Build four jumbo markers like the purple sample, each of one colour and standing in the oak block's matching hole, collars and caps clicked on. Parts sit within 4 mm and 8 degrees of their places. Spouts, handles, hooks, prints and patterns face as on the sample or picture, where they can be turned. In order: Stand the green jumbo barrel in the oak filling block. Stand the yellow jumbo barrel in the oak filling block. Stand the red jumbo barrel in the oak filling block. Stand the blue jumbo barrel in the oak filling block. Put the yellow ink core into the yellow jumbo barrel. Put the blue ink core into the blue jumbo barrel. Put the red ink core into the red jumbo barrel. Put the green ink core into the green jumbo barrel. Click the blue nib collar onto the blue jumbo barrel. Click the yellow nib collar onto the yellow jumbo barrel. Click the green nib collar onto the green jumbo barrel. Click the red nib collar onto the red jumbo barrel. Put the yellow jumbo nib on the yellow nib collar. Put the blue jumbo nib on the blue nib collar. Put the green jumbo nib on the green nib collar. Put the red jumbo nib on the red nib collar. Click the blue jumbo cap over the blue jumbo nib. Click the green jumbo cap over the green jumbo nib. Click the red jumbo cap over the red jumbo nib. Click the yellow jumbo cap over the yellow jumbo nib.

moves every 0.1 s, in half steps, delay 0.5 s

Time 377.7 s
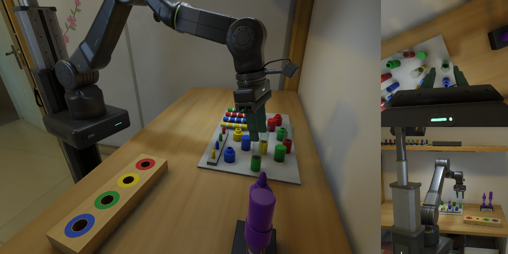C526 R540563365517598488441500419044e461470424

hold
R500502500
R499498502500500500477
hold
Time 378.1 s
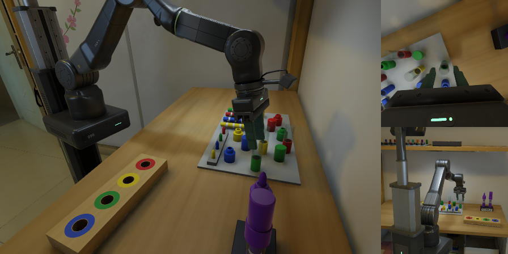C526 R539570365517598488441500419044e462473423

hold
hold
hold
hold
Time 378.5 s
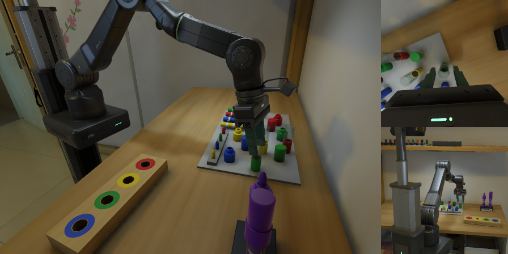C526 R540573364517598488441500419044e463474422

hold
R498498499500500500495
hold
hold
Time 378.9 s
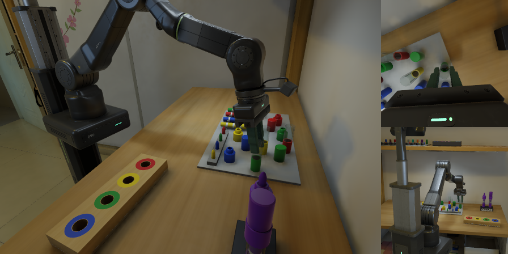C526 R540573364516598488441500419025e463474422

hold
R494482500
R484466496
R457456489
R429458478
R410462471
R401468468500500500500
R397474468
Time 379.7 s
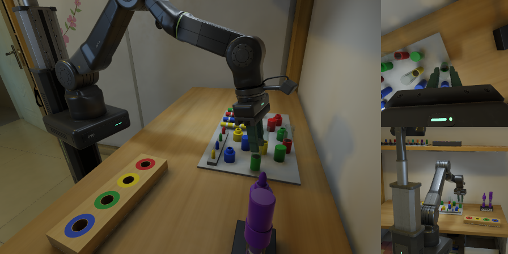C526 R539571364516598488441500419025e463474422

R395478468
R395482466
R395484466500500500500
R395484468
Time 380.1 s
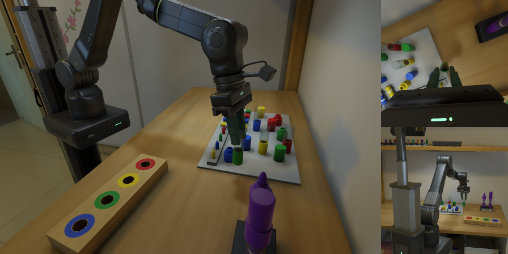C526 R524562359517598488441500419025e454464421

R395486468
R397490468
R397494468
R395496468
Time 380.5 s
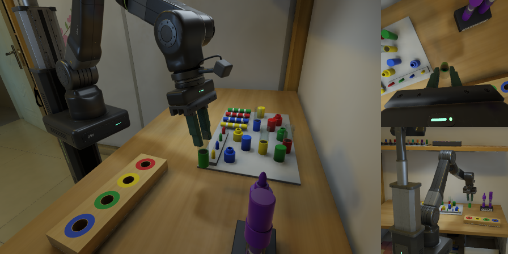C526 R501558351517598488441500419025e441454419

R395500468
R399506467
R409512471
R433518480
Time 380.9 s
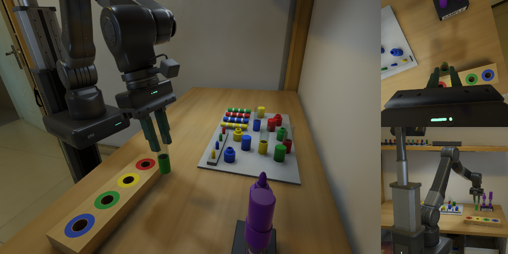C526 R479556344518598488441501419025e428448417

R461522490
R484520498
R496514500
R499508502
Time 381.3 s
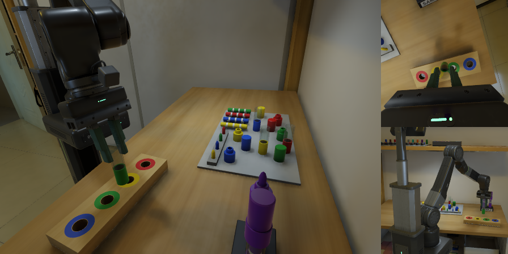C526 R457557337518598488441501419025e418445414

R499504502
R499502504
hold
hold
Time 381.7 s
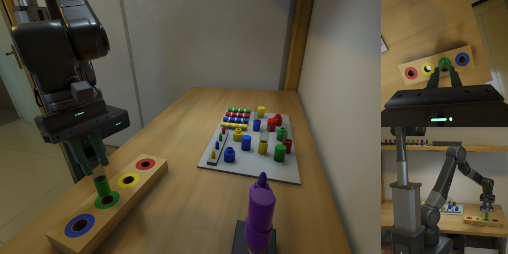C526 R449561334517598488441500419025e415446410

hold
hold
hold
R501498503
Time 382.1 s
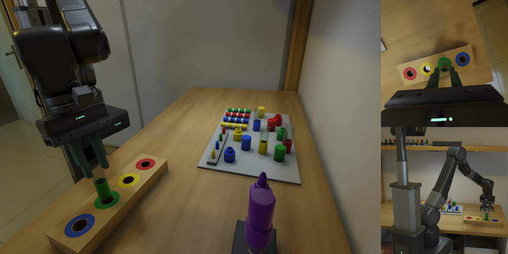C526 R449563334517598488441500419025e416446409

hold
R501498503
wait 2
R499508502
R501518503
R501522503
R499522502
R499524502
R499528502
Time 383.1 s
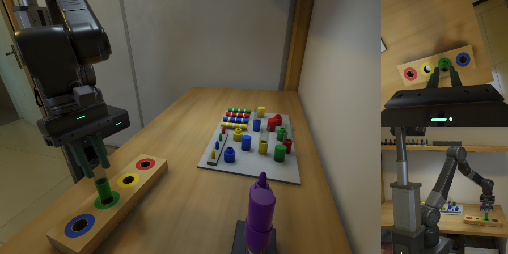C526 R450563334517598488441500419025e416446409

R499522502
R499516502
hold
hold
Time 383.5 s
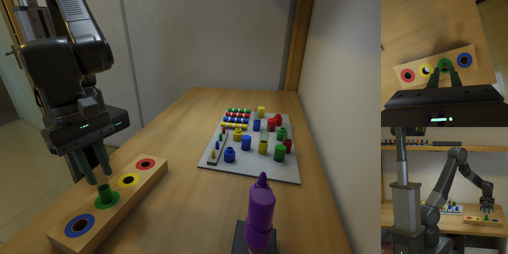C526 R450568334517598488441500419025e417448407

hold
R499498502500500500513
hold
hold
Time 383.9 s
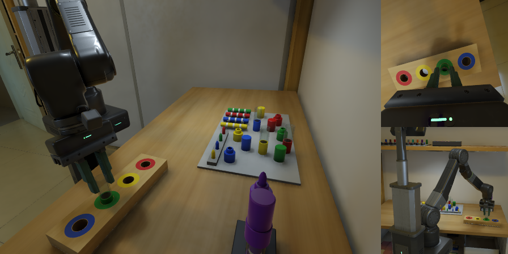C526 R450573334517598488441500419025e419450405

hold
hold
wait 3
R499478504
R500456504499500502506
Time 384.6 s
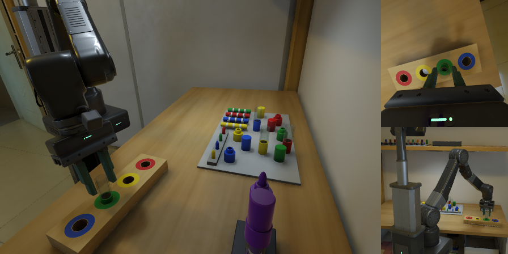C526 R450573334517598488441500419038e419450405

R512438509
R527434514502500501500
R554440528502500501500
R578454542503500503500
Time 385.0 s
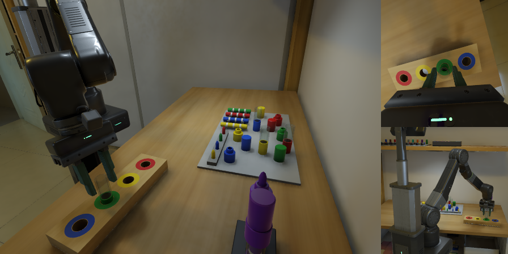C526 R450572334517598488441500419038e419450405

R595468550502500505500
R597476549502500505500
R598482551503500503500
R598488551505500504500
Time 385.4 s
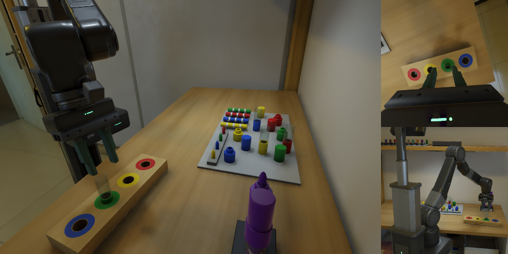C526 R454560336516598488441500419042e417446411

R598492551504500506500
R599494549504500506500
R598496551505500504500
R596498550505500504500
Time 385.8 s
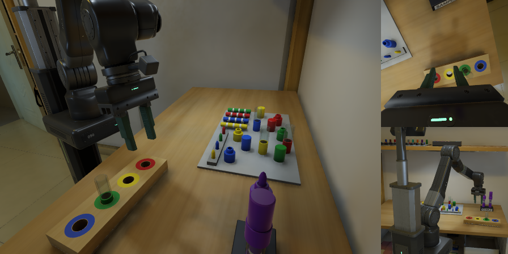C526 R474553346513599490441499419044e424445418

R596502550503500503500
R598504551502500505500
R598506551504498506500
R597508549505498504500
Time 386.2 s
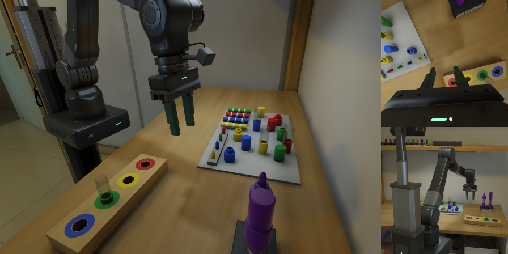C526 R496552357508599493441499419044e435449422

R597512549503500503500
R595514550503500503500
R591520548503500503500
R585526542
